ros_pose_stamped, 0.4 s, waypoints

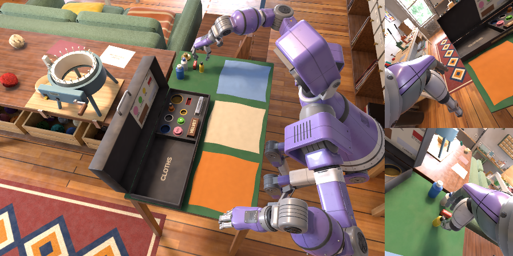R 588 -337 102, 0 0 -100, 100 -6 0, 37, tips 15 21 124, 24 73 126, 6 73 126, -10 40 66. L 325 482 208, 0 0 -100, -100 0 0, 96, tips 15 12 123, 21 -106 124, 4 -106 125, -13 -107 122. Base. Camera 401 717 1096, 13 -53 -84, -98 -18 -4
right_pose: {position: {x: 0.5876, y: -0.3365, z: 0.1020}, orientation: {x: -0.729, y: -0.685, z: 0.001, w: 0.001}}
right_gripper: {position: 0.0368}
right_thumb: {thumb_x: 0.0151, thumb_y: 0.0210, thumb_z: 0.1245}
right_index: {index_x: 0.0236, index_y: 0.0728, index_z: 0.1258}
right_middle: {middle_x: 0.0060, middle_y: 0.0728, middle_z: 0.1257}
right_ring: {ring_x: -0.0099, ring_y: 0.0404, ring_z: 0.0660}
left_pose: {position: {x: 0.3250, y: 0.4824, z: 0.2079}, orientation: {x: -0.707, y: 0.707, z: 0.000, w: 0.000}}
left_gripper: {position: 0.0960}
left_thumb: {thumb_x: 0.0150, thumb_y: 0.0120, thumb_z: 0.1231}
left_index: {index_x: 0.0211, index_y: -0.1057, index_z: 0.1242}
left_middle: {middle_x: 0.0040, middle_y: -0.1062, middle_z: 0.1253}
left_ring: {ring_x: -0.0126, ring_y: -0.1069, ring_z: 0.1215}
base: {forward: 0.0000, left: 0.0000, turn_left: 0.000}

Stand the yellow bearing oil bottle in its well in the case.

right_pose: {position: {x: 0.5883, y: -0.3437, z: 0.0413}, orientation: {x: -0.726, y: -0.688, z: 0.001, w: 0.001}}
right_thumb: {thumb_x: 0.0148, thumb_y: 0.0211, thumb_z: 0.1245}
right_index: {index_x: 0.0240, index_y: 0.0726, index_z: 0.1258}
right_middle: {middle_x: 0.0060, middle_y: 0.0728, middle_z: 0.1256}
right_ring: {ring_x: -0.0099, ring_y: 0.0404, ring_z: 0.0661}
left_pose: {position: {x: 0.3251, y: 0.4824, z: 0.2079}, orientation: {x: -0.707, y: 0.707, z: 0.000, w: 0.000}}
base: {forward: 0.0000, left: -0.0001, turn_left: 0.000}
